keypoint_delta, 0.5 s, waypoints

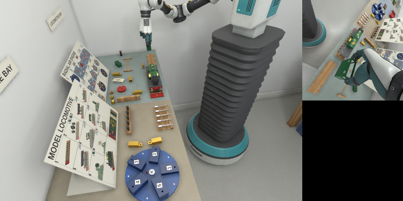R -58 466 1118, -14 91 39, 6 40 -92, 69, tips 15 5 124, 24 88 126, 6 88 125, -11 43 56, -22 42 51. Base. Camera 1553, -5 67 74, 100 8 0

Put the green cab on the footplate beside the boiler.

R486520469541509486486492518t502522499i500489500m500488499r500500500l501500500 B500500500
